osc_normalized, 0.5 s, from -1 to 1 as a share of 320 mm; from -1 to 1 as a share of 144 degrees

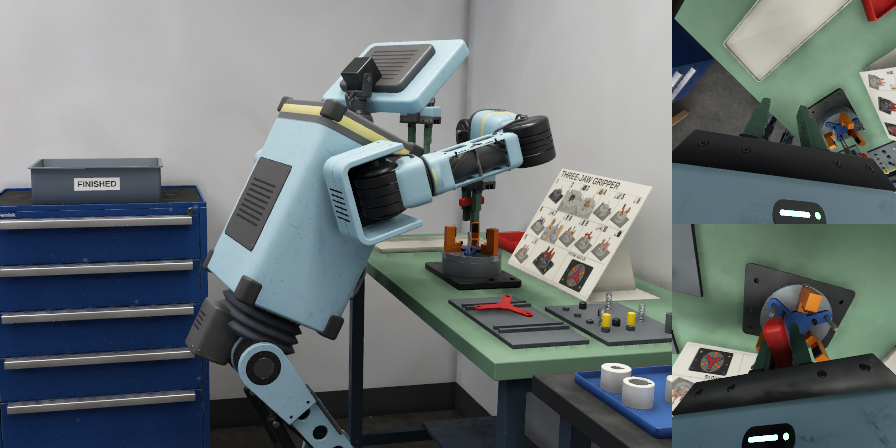R 429 15 165, 0 0 -100, -31 95 0, 18. L 455 359 307, 0 0 -100, 49 -87 0, 38. Base. Camera -629 -1768 487, 36 92 -17, 93 -36 1

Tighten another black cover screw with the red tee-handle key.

[-0.001, 0.000, 0.078, 0.000, 0.000, 0.004, 0.86, 0.000, 0.000, 0.000, 0.000, 0.000, 0.000, 0.30, 0.000, 0.000, 0.000]
